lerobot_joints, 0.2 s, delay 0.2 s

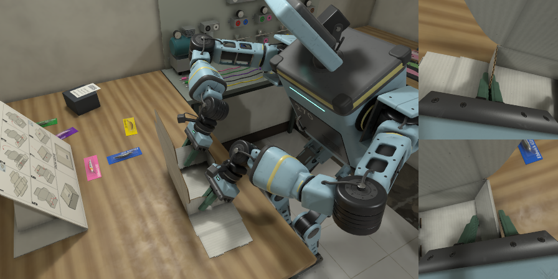R joints 133 29 -108 109 60 -72 92, 579 -106 862, 55 -2 -84, -5 -100 -1, 46. L joints 122 30 -100 107 46 -73 85, 608 97 847, 65 -3 -76, -4 -100 0, 3. Torso joints 333. Base. Camera 826 595 1550, -34 -69 -63, -90 44 -1
{"right_j1.pos": 133.0, "right_j2.pos": 28.7, "right_j3.pos": -108.2, "right_j4.pos": 109.5, "right_j5.pos": 60.3, "right_j6.pos": -72.3, "right_j7.pos": 91.9, "right_grip.pos": 41, "left_j1.pos": 121.7, "left_j2.pos": 29.9, "left_j3.pos": -99.9, "left_j4.pos": 107.2, "left_j5.pos": 45.6, "left_j6.pos": -73.2, "left_j7.pos": 84.9, "left_grip.pos": 2, "t1.pos": 332.5, "forward.pos": 0.0, "left.pos": 0.0, "turn_left.pos": 0.0}

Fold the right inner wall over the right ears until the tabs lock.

{"right_j1.pos": 131.9, "right_j2.pos": 30.6, "right_j3.pos": -109.9, "right_j4.pos": 111.8, "right_j5.pos": 53.1, "right_j6.pos": -71.7, "right_j7.pos": 94.8, "right_grip.pos": 18, "left_j1.pos": 121.1, "left_j2.pos": 29.5, "left_j3.pos": -100.5, "left_j4.pos": 106.6, "left_j5.pos": 44.8, "left_j6.pos": -72.8, "left_j7.pos": 85.2, "left_grip.pos": 0, "t1.pos": 332.2, "forward.pos": 0.0, "left.pos": 0.1, "turn_left.pos": 0.0}
